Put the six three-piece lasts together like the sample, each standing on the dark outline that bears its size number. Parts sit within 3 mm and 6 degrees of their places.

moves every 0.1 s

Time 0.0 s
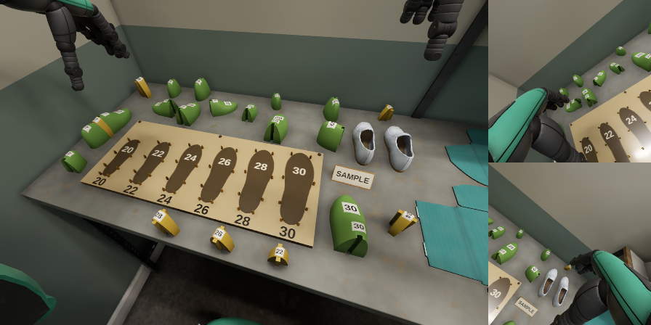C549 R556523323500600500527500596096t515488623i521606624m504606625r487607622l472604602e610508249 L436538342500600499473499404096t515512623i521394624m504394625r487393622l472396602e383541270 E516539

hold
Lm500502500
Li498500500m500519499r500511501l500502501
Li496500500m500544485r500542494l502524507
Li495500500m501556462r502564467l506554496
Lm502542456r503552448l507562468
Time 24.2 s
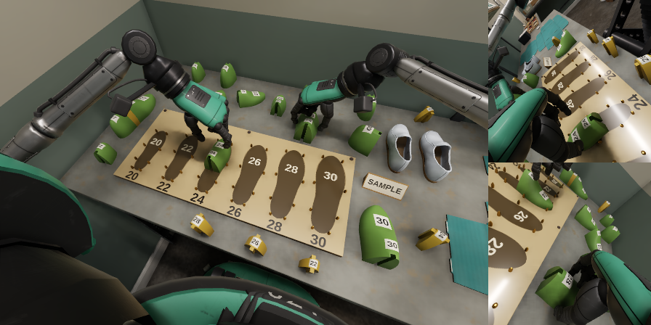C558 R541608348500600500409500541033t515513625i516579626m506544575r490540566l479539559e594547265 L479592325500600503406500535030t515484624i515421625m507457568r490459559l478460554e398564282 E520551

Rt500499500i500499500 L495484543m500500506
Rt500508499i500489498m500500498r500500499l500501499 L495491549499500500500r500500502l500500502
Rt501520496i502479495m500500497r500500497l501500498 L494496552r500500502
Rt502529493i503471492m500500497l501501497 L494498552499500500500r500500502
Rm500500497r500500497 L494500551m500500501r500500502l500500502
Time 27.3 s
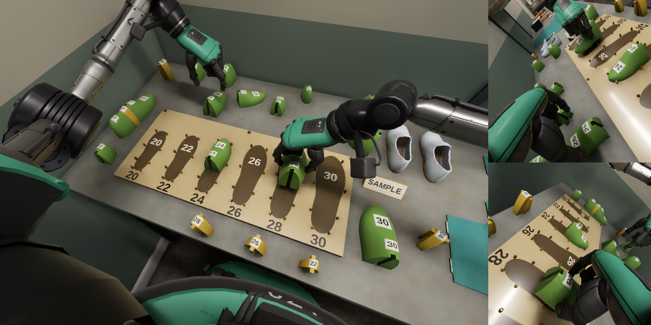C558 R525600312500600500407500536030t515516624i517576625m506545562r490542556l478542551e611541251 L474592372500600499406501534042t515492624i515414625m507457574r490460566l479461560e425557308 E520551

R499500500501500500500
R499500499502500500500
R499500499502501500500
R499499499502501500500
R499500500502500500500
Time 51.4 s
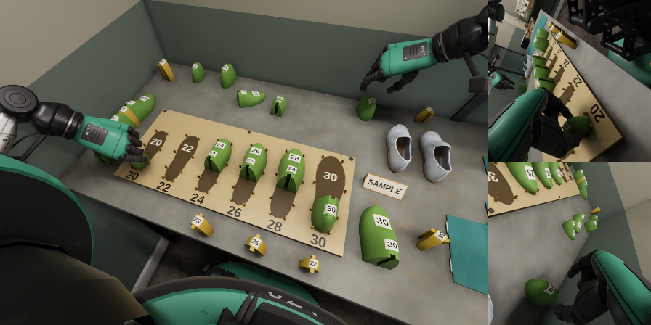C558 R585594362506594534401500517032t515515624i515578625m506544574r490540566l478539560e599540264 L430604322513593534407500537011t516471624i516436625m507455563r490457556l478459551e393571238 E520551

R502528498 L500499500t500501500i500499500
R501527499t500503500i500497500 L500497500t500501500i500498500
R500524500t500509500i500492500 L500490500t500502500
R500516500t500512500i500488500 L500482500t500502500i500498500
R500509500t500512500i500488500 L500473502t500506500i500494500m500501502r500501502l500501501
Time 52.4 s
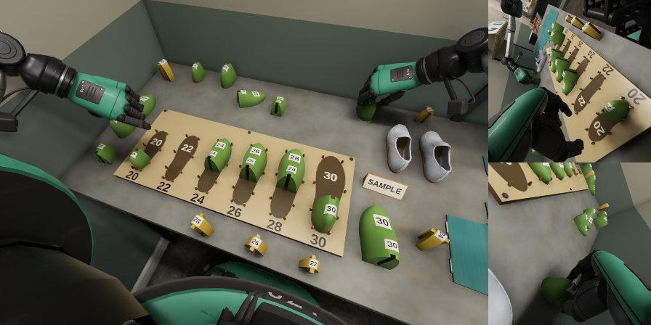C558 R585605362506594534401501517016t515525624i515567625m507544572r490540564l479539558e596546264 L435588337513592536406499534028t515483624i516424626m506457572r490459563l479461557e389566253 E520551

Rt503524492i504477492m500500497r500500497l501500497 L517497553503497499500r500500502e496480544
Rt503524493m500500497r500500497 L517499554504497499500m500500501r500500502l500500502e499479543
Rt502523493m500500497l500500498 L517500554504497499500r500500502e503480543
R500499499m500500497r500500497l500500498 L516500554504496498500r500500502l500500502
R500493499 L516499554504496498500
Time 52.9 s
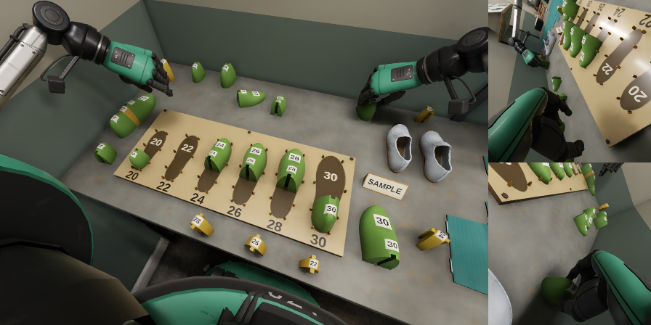C558 R585605362506594534401501517015t515525624i516567625m507544568r490540560l479539554e597545264 L443588364512591541404500529029t515484624i516423626m506457574r490459566l478461559e389556275 E520551

R500484500m500500497r500501497l500501498 L516500554505496498500
R500473500 L517500554505497499500
R498465499t503523493i502477492m500500497r500501498l500501498e510484496 L518500553504497499500
R492460493500501500500e517482490 L518500553504497499500
R483458487500502500500 L518501551504497499500
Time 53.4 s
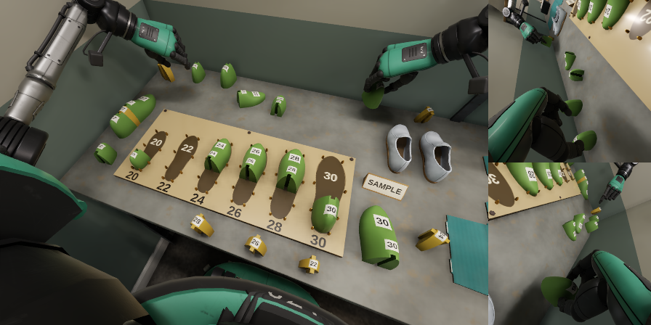C558 R583590360507594534402501518015t515525624i515567625m507544564r490541557l478540552e601540262 L450588391512588546403501524029t515484624i516423626m506457574r490459566l478461560e406558296 E520551

R472466478m500501499r500501499l500501499 L516502546
R461477472500502500500 L515503540503498500500
R455489467499503501500 L512507531
R453496466499503501500r499502499e516496481 L509510522
R452500465499502501500 L505508512502499501500
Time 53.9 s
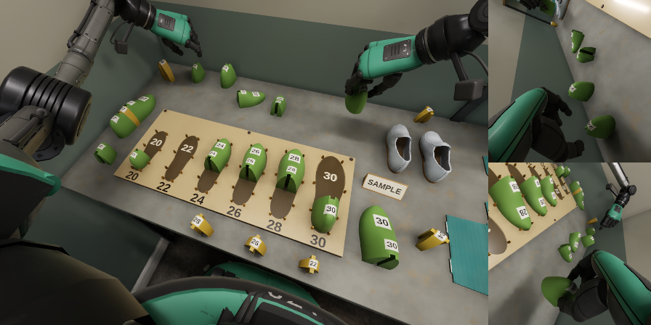C558 R563582346509594533403501523016t515525624i515567625m507545563r490543556l478541551e612537251 L456591408511587549402501521029t515484624i516423626m506457574r490459566l478461560e424551310 E520551

R452500466500502500500
R452500466500503500500
R452499466500503500500
R453499466499503501500
R453499466499503501500e498496504
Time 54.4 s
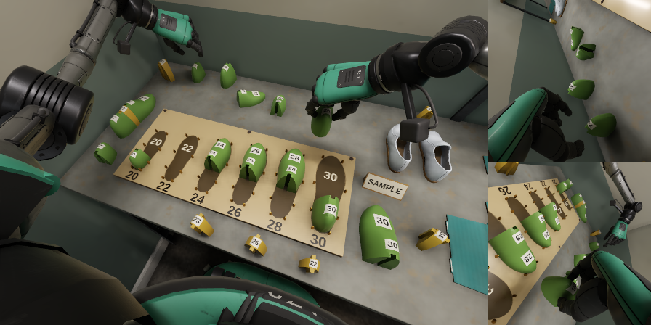C558 R539582330510594533404501527016t515525624i515567625m507545563r490543556l478542551e614536248 L456591408510586550402500521029t515484624i516423626m506457574r490459566l478461560e425552310 E520551

R453500466e495496508
R453500466500502500500
R453500466500503500500
R453500466500503500500
R453500466500503500500
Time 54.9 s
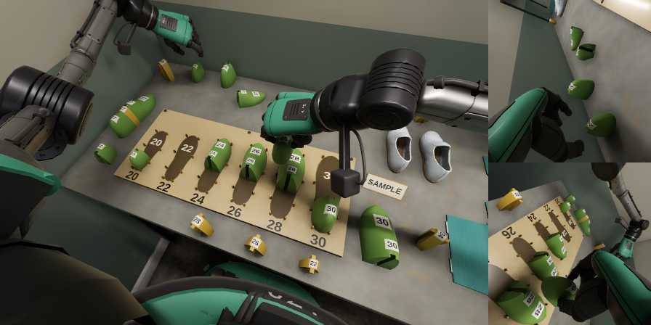C558 R515582313512594533405501532016t515525624i515567625m507545563r490543556l478542551e610536254 L456591408510586550402500521029t515484624i516423626m506457574r490459566l478461560e425552310 E520551

R453502466
R456508468500502501500
R461516472500502500500
R473524481500502500500e479516513
R485529490e487516505
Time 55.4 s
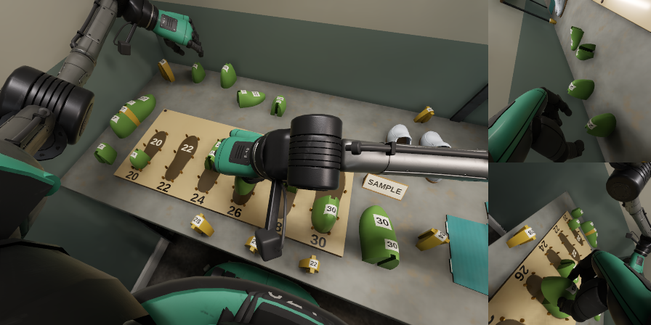C558 R497590300513594532406501535016t515525624i515567625m507545563r490543556l478542551e598543264 L456591408510586550402500521029t515484624i516423626m506457574r490459566l478461560e425552310 E520551

R495528496e495515499
R499522498e498513497
R501512500e500507497
Re500502498
R500501500
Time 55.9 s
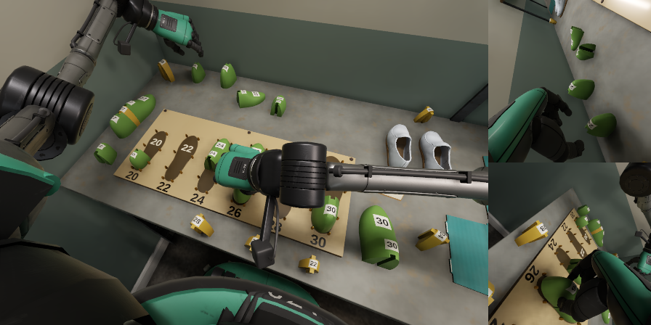C558 R496597300513594532406501535016t515525624i515567625m507545563r490543556l478542551e597547263 L456591408510586550402500521029t515484624i516423626m506457574r490459566l478461560e425552310 E520551

hold
R500500500500501500500
R500499500
hold
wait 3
R498500501500499500500
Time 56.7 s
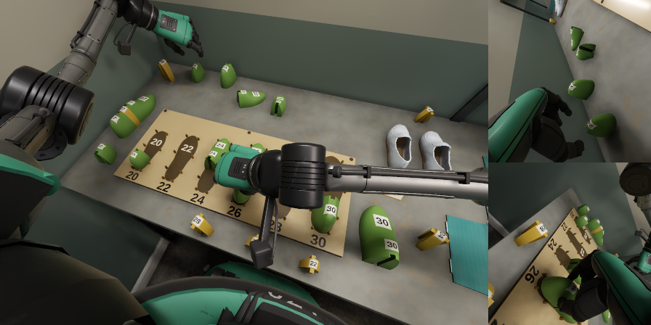C558 R496598300513594532407501536016t515525624i515567625m507545563r490543556l478542551e596548263 L456591408510586550402500521029t515484624i516423626m506457574r490459566l478461560e425552310 E520551

R497500502500498500500
R497502502t501523493
R499504501
R500506500
R500506499
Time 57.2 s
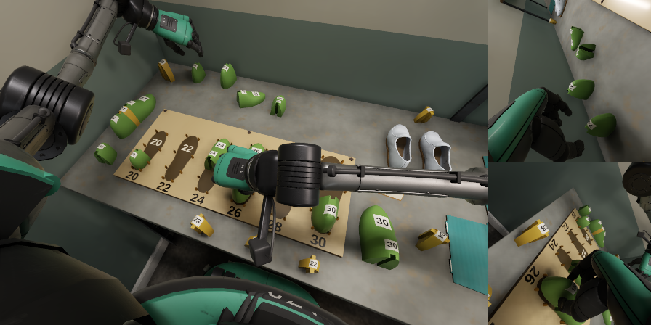C558 R495599301512594532406501534016t514525624i515567625m507545563r490543556l478542551e596548264 L456591408510586550402500521029t515484624i516423626m506457574r490459566l478461560e425552310 E520551

R500506499
R500506500
R500506500
R500505500
hold
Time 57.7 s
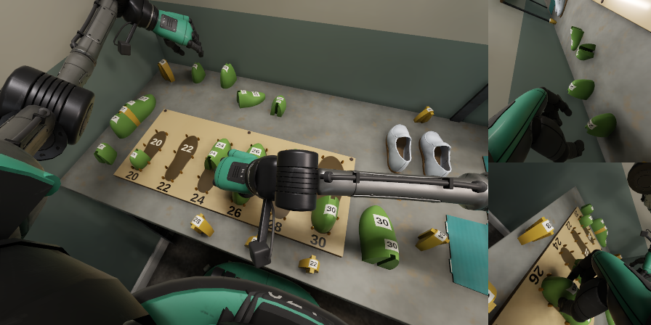C558 R495602301512594532406500534016t514525624i515567625m507545563r490543556l478542551e595550263 L456591408510586550402500521029t515484624i516423626m506457574r490459566l478461560e425552310 E520551

R500501500
hold
hold
R500500500
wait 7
Rt502517496i503484496 L500510500500500499500
R500501500t501505499i501495499 L500522500
Rt500499500i500501500 L500531500
R500499500t500499500 L500530500t500497500i500503500
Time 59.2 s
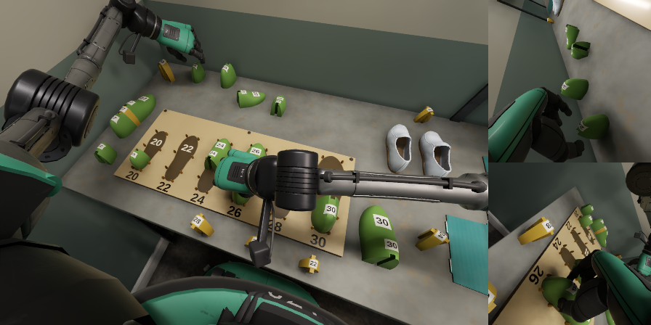C558 R495602301512594532406500534018t514524624i515568626m507545563r490543556l478542551e595550263 L456598408511586550402501521029t515484624i516423626m506457574r490459566l478461560e426553310 E520551

R500491500t500498500i500502500 L500526500t500491500i500509500
R501481500t500498500i500502500 L500519500t500488500i500512500
R505472500499500500500t500494500i500506500m500499502r500499502l500499501 L500510500t500489500i500513500
R512469500497500501500t500499500i500502500m500499506r500498504l500499504 Lt500490500i500506500
R528473501493501502500t501495500i500507500m500498507r501496505l500499503 Lt500497499i500505498l501500499
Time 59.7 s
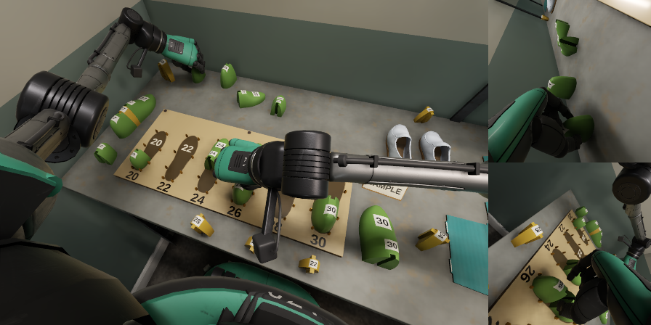C558 R497593301512594531406501534024t514519624i515573626m507544565r490542557l478541552e598545263 L456607408511586550402501521014t515474625i515434627m506457574r490459566l478461560e429554311 E520551

R544482502490501504500t501491500i500510500m500499507r500498506l501499505 Lt502488496i502513495m500500498r500500497l501499498
R555490503487501505500t501485500i500515500m500500505r500500504 Lt502481493i503522492m500500497l501500497
R559495503486501505500t500486500i500514500m500501504r500501503l500500503 Lt503478493i504522492r500500497
R559497503486501505500r500500502l500500502 Lt502477493i503522493m500500497r500500497l501500497
R559498503485502505500r500500502e525489461 Lm500500497r500500497
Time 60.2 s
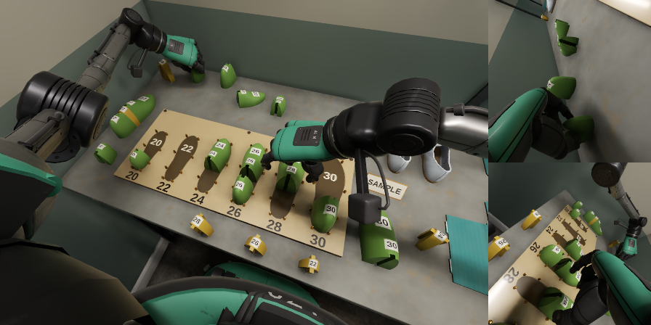C558 R522587301505599511407500536048t515504625i515590626m507544574r490541564l478540558e615538245 L456607408511586550402500521013t515474624i516435625m506456571r490459563l479461557e429554311 E520551

R559498503485502506500r500500502 Lt503477493m500500497r500500497l500500498
R558498503486501505500l501500501 L500499500m500500497r500500497l500500498
R553499503488501505500 L500493500
R546499502489501504500 L499484500m500500497r500499497l500499498
R538499501492501503500l500499501 L499473500
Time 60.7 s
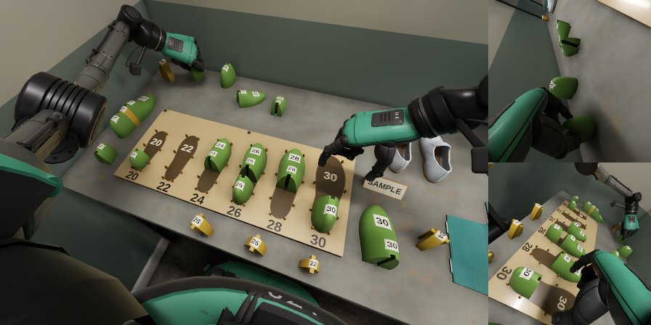C558 R549587301495599490408500538050t515503624i515591626m507544574r490541566l479540559e622536231 L456604408511586550402500521013t515474624i515436625m506456567r490459559l479460553e428554310 E520551

R529499501494500502500 L500465498t502477493i504521492m500500497l500499498
R517500500 L501459490500501500500m500499498r499499499
L503458480500503499500
L504466466500504499500
L505477454500504500500m500499499r500499499l500499499e461512471
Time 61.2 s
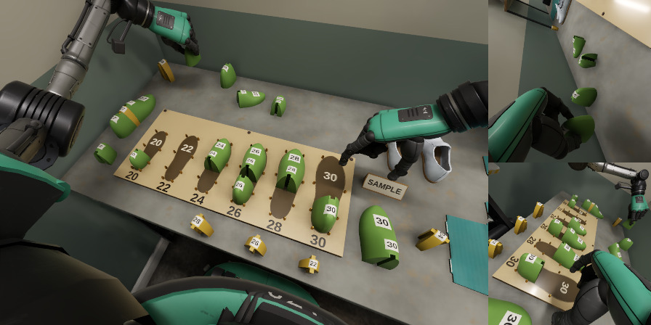C558 R557586301493599484408500538050t515503624i515591626m507544574r490540566l479539560e623536229 L457586401513585550403501523013t515474624i516436625m506455564r490458557l478459551e418556305 E520551

L507489445499505500500e459512466
L508495443499505499500e461508464
L509499443499505499500
L509499443499505500500
L508500442499506500500
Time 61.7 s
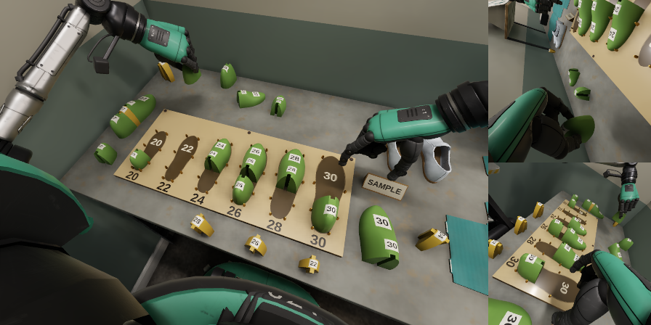C558 R557586301494599484408500538050t515503624i515591626m507544574r490540566l479539560e623536229 L461583373516586549405500531014t515474624i516436625m506454563r490457556l478458551e399559287 E520551

L508500443499506499500
L508500445499505499500
L508500448499504499500
L506500454500504500500
L505500461
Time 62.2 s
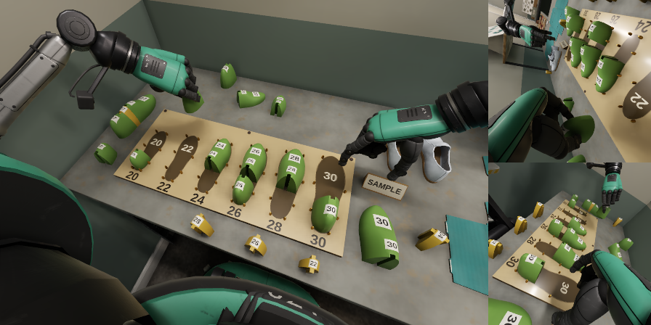C558 R557587301494599484408500538050t515503624i515591626m507544574r490540566l479539560e623536229 L466582347520586548408501538014t515474624i516436625m506454563r490457556l478458551e388559271 E520551

L504499470499502500500
L503500477
L502500487499501500500
hold
hold
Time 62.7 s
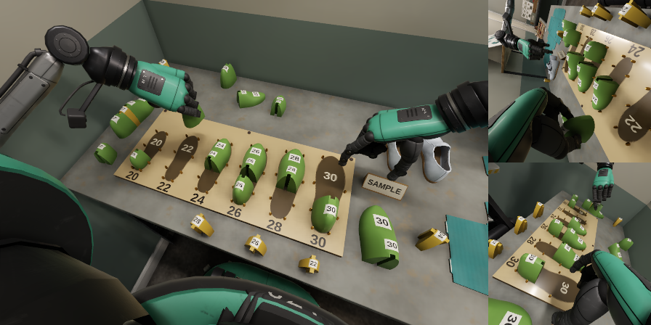C558 R557587301494599484408500538050t515503624i515591626m507544574r490540566l479539560e623536229 L467582337521586547408501540014t515474624i516436625m506454563r490457556l478458551e388561264 E520551

hold
B498498501
B491492503
B482483506
B474475509
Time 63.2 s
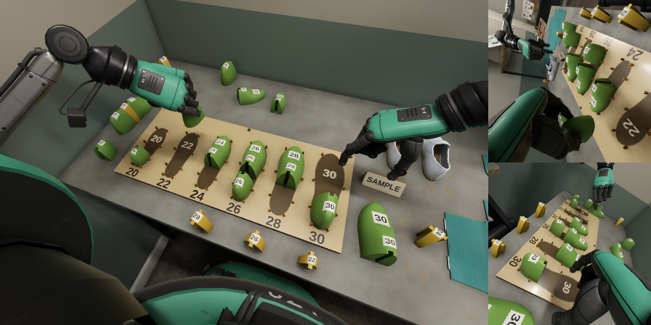C558 R557587300494599484408501538050t515503624i515591626m507544574r490540566l479539560e623536227 L467583337521586546408501540014t515474624i516436625m506454563r490457556l478458551e388561262 E520551

B468469511
B465466513
Lt503477493 B466466513
B469470511
B475476508
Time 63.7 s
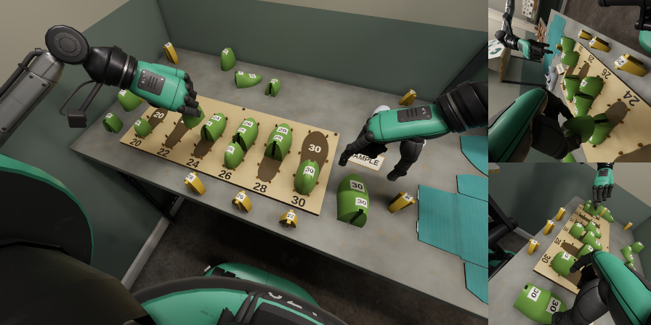C558 R557586301494599485408500538050t515503624i515591626m507544574r490540566l479539560e622536229 L467582337521586546408501540014t516474624i516436625m506454563r490457556l478458551e387561265 E520551

B484485506
hold
hold
L498502504
hold
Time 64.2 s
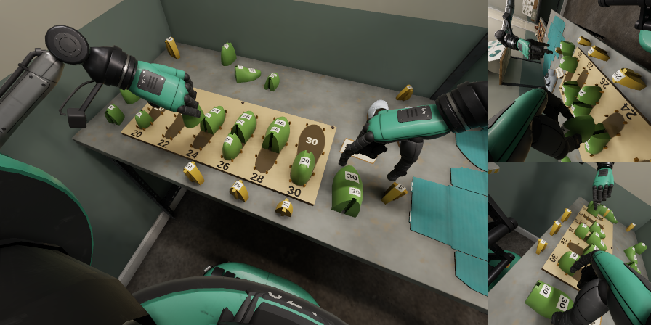C558 R557587301494599484408500538050t515503624i515591626m507544574r490540566l479539560e623536228 L467583337521586546408501540014t516474624i516436625m506454563r490457556l478458551e388561263 E520551

hold
hold
hold
hold
L497510501
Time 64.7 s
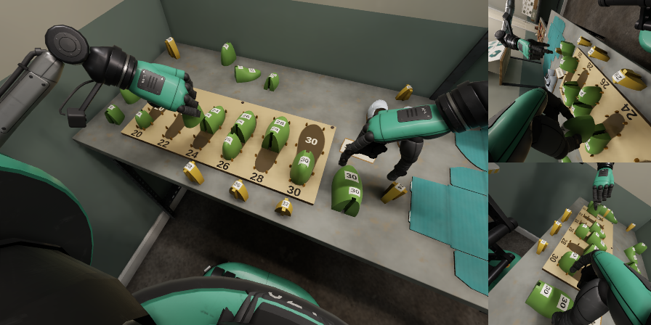C558 R557587301494599484408500538050t515503624i515591626m507544574r490540566l479539560e623536229 L467582337521586546408501540014t516474624i516436625m506454563r490457556l478458551e388561264 E520551

L495521501
L496530500
L499531500
L500528500
L500521500
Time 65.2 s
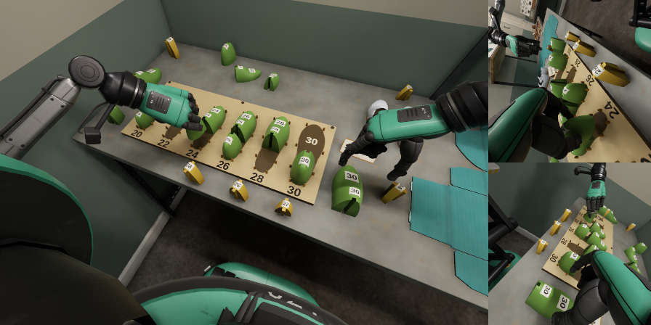C558 R557587301494599485408500538050t515503624i515591626m507544574r490540566l479539560e623536229 L466595337521586546408501540014t516474624i516436625m506454563r490457556l478458551e389565260 E520551

L500511500
hold
L500500500
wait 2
L501499499
L502499498501500500500
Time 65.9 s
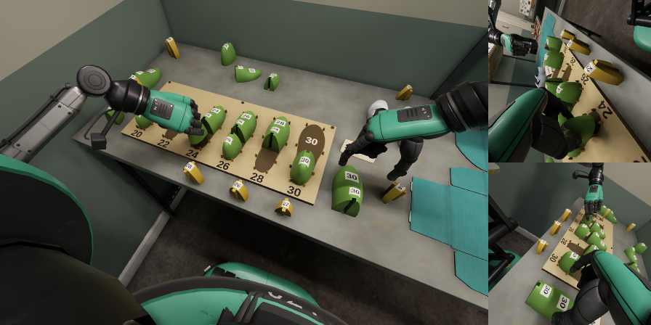C558 R557587301494599484408500538050t515503624i515591626m507544574r490540566l479539560e623536229 L466599337521586546408501540014t516474624i516436625m506454563r490457556l478458551e390566259 E520551

L503500497502500500500
L503501497502500499500
L502502498502500499500
L501504499
L500505499
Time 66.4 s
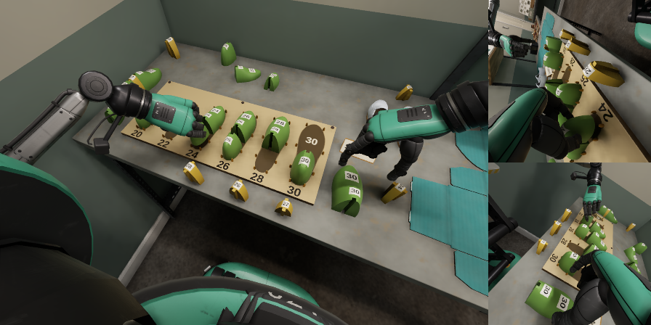C558 R557587301494599485408500538050t515503624i515591626m507544574r490540566l479539560e623536229 L467599337522584549408500540014t516474624i516436625m506454563r490457556l478458551e390567258 E520551

L500506499
L500506500t503477493i502520493
L500506500
L500505500
L500506500
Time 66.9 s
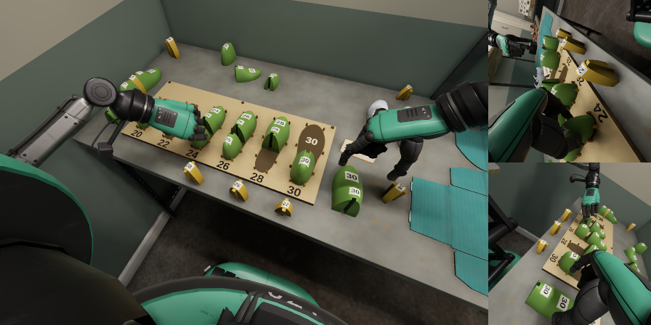C558 R557587301494599485408500538050t515503624i515591626m507544574r490540566l479539560e623536229 L467602337522584549408501540014t516474624i515436625m506455563r490457556l478458551e390568257 E520551

L500505500
hold
L500500500
hold
L500500500
hold
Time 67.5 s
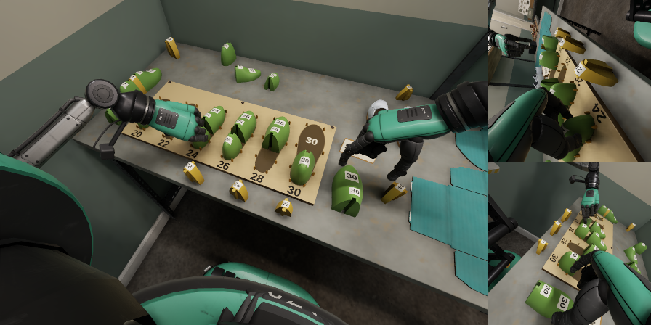C558 R557587301494599484408500538050t515503624i515591626m507544574r490540566l479539560e623536229 L467603337522584549408500540014t516474624i515435625m506455563r490457556l478458551e391568257 E520551

hold
hold
R500510499 Lt502482495i503516495
R499520499 Lt501494499i501505499
R499531499 L500499500t500501500i500499500
R499534499 L500497500t500501500i500499500
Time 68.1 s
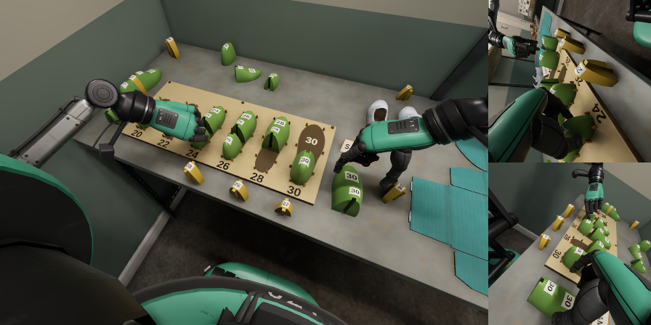C558 R557595301494599484408500538050t515503624i515591626m507544574r490540566l479539560e622539229 L467603337522584549408500540016t516475624i515434626m506455563r490457556l478458551e390568257 E520551

R500535499 L500490500t500502500i500499500
R500531499t500502500i500498500 L500482500t500502500i500498500
R500524500t500508500i500493500 L501475500499497500500t500505500i500494500m500500502r500501501l500501501
R500517500500500500500t500511500i500489500 L502472503498494501500t500502500i500497500m500501505r500503503
R500509500t500511500i500489500 L505475510497489501500t500506500i500493500m500500506r500502506l500501504
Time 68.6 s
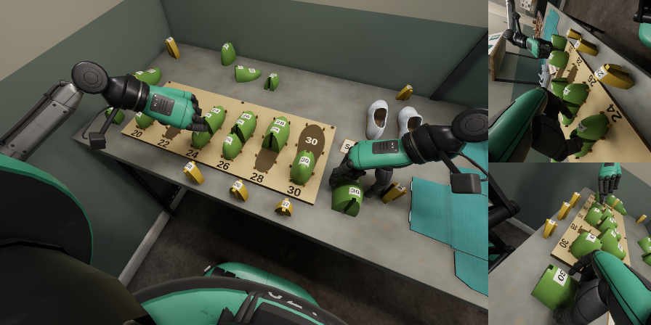C558 R557608300494599484407500538037t515511625i515583626m507544574r490540566l479539560e621544230 L467593337518586548406500535022t516479624i515429626m506455566r490460558l478459552e389566259 E520551

Rt500510500i500489500 L508480518497485501500t500510500i500490500m500500506
Rt501504500i501495500l500500499 L510488522496482501500t499508500m500500505l501501506
Rt501516498i502484498m500500497r500500497l501501498 L511492524495481501500m500501505r500500502l501500503
Rt502527495i503474495l501500497 L512495524495480500500r500500502l500500503
Rt502529494i503471494m500500497r500500497l501501497 L512496524496480500500m500501502r500500502l500500502
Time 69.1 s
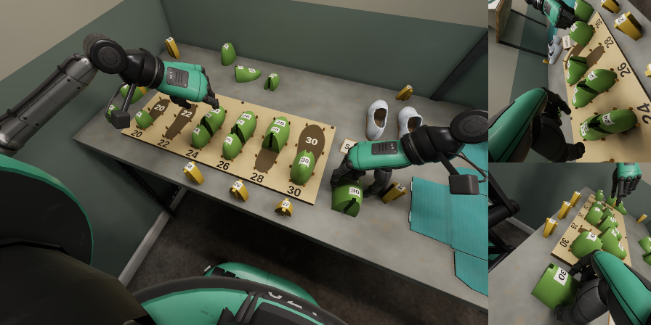C558 R557608300494599484407500538033t515514625i515580626m507544572r490540563l479539557e621544229 L472588348502590544400500504035t515487624i515419626m506456573r490460563l478460558e390561271 E520551

Rt502532492i503469492m500500497r500500497 L511498523496480499500r500500502
Ri503469492m500500497r500500497l501500498 L510499523496481499500r500500502
Rm500500497r500500497l500500498 L510500523495481499500r500500502
Rm500500497r500500497l500500498 L511500523496481499500l501501501
L511499522496480498500
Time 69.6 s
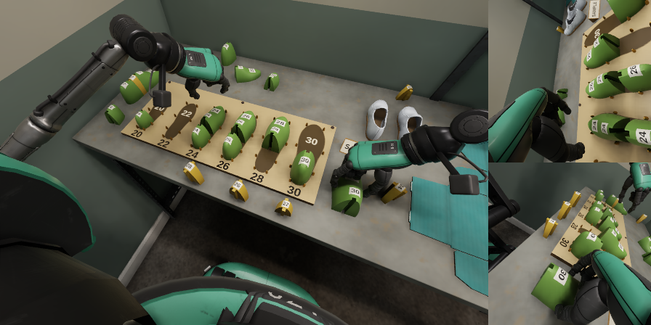C558 R557608300494599484407500538033t515514624i515579626m507544567r490540559l479540554e621544229 L476588359489593535404500471035t515487624i515419626m506456574r490460566l479461559e398564282 E520551

R500500500m500500497r500501497l500501498 L510499521496480498500
R500493500 L509499521496481498500
R500484500m500500497l500501498e502491500 L509500521496481497500
R500472500 L509499521496481497500
R499463500m500501498r499501499l500501499 L509499520497481497500
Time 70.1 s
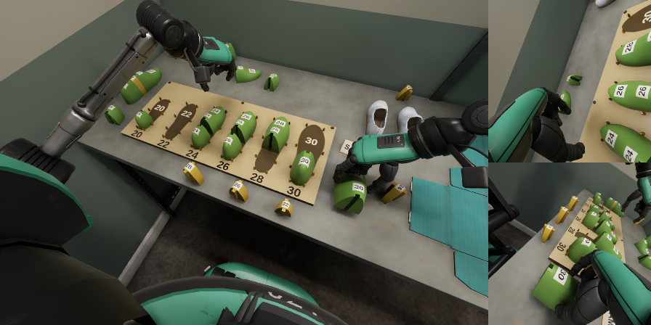C558 R557601300494599484407500538032t515514624i515579626m507544563r490541557l478541552e621542229 L481588370484596523419500441035t515487624i515419626m506456574r490460566l479461560e410569290 E520551

R496457506 L509499520497481497500
R493456515 L509499520497481497500
R486466531500501500500 L509499521497481497500
R480479544e483496544 L509500521498481496500
R475491552500502500500e476499550 L508500522498480496500
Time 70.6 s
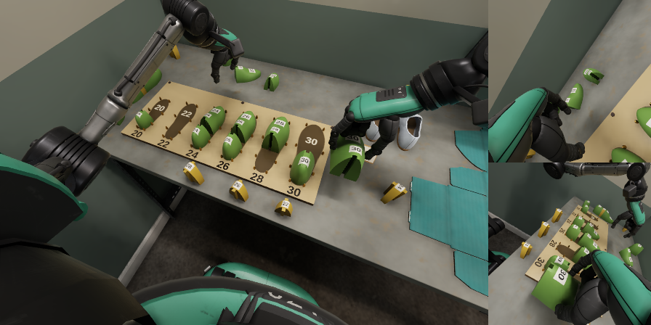C558 R550585314494599484408500539033t515514624i515579626m507545563r490542556l478542551e618538240 L485588380484598512443501418035t515487624i515419626m506456574r490460566l479461560e423570298 E520551

R474498553e471500549 L508500522498480496500
R476506550500502500500 L508498521498481496500
R479513544 L509499520499481495500
R487524528 L509499521499481495500
R494531512 L509499522499481495500
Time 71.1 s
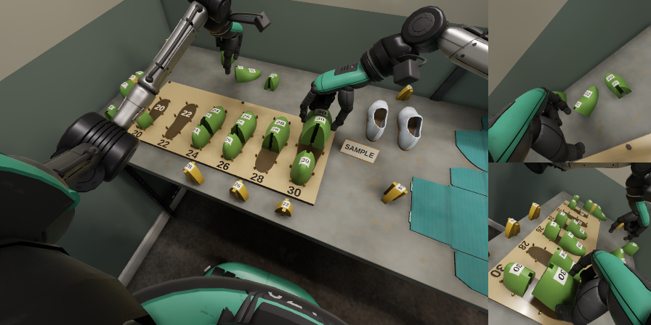C558 R541592334493598483409501541033t515514624i515579625m507545563r490542556l478542551e604540260 L489588391489599503474500403035t515487624i515419626m506456574r490460566l479461560e436569303 E520551

R500531501 L508499522500481496500
R501524499 L509500522500481496500
R500513499 L509501523500481495500
L509502523501481495500
L508504521501483496500
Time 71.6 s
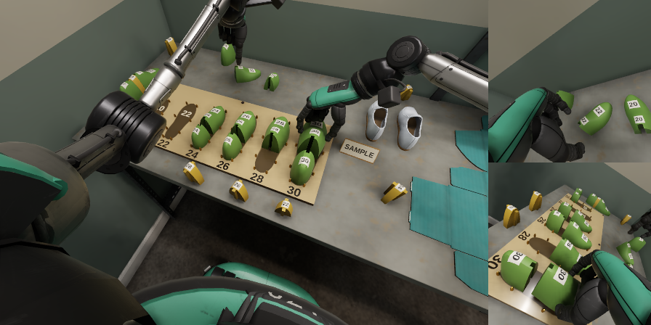C558 R541600334493598484409500541033t515514624i515579625m507545563r490542556l478542551e602545259 L494589402497600500507500400035t515487624i515419626m506456574r490460566l479461560e450563309 E520551

R500499500 L508506518501485497500
L505508514501488497500
L504509509502491498500
L501506504502495499500
hold
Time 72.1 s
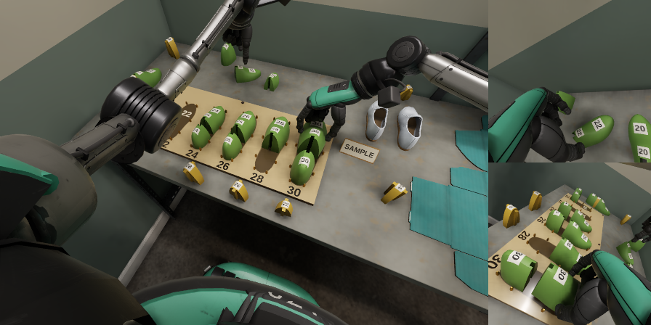C558 R541600334493599484409500541033t515514624i515579625m507545563r490542556l478542551e602545259 L496593407500600501523501403035t515487624i515419626m506456574r490460566l479461560e458559311 E520551

hold
L499500500500500500500
hold
hold
L500499499
R501500499500500501500
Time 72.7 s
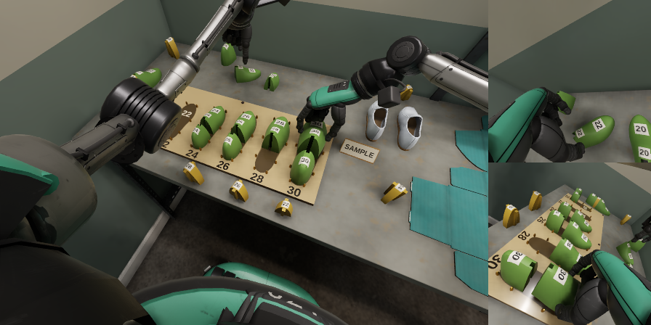C558 R541600334493599484409500541033t515514624i515579625m507545563r490542556l478542551e602545259 L496593408500600501523501403035t515487624i515419626m506456574r490460566l479461560e458559311 E520551

R501501499500500502500
R501503499
R500504500500501501500
R500504500
R500504500e500499500
